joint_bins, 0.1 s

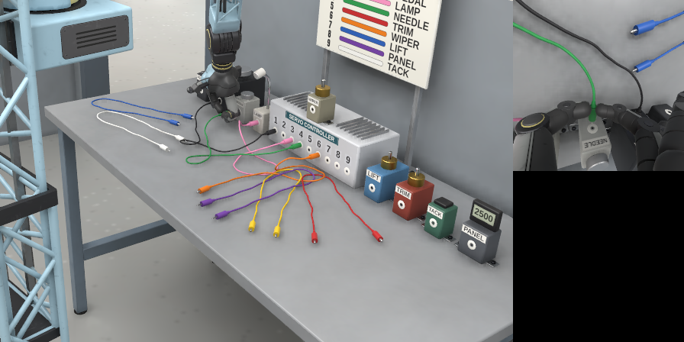R joints -5 80 21 80 -57 10 -19, 797 298 40, 23 24 -94, 14 95 27, 6, tips 0 -24 159, 30 127 155, 0 5 159, -30 119 162. Torso joints 805. Camera -596 -1159 866, 65 61 -45, 70 -72 4

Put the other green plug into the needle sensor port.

127 128 127 127 128 128 128 0 128 128 128 128 128 128 128 128 128 128 128 128 128
